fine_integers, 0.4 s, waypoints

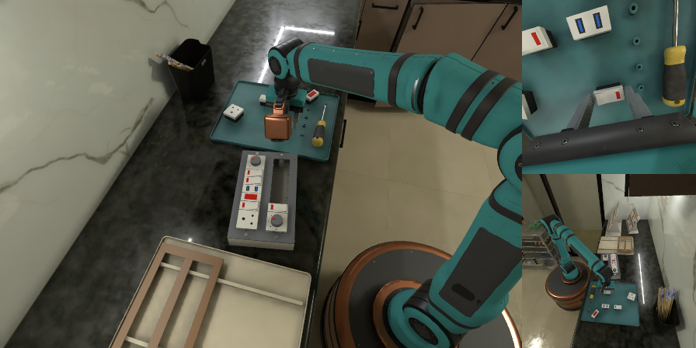R 495 -494 39, 0 0 -100, -98 21 0, 56. Base. Camera 513 157 692, 6 -57 -82, -100 -6 -3
49476,-49422,3893,-19732,24431,-1,5581,0,0,0

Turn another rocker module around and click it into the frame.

49485,-49453,3963,-19683,24432,2,3888,4,-115,10
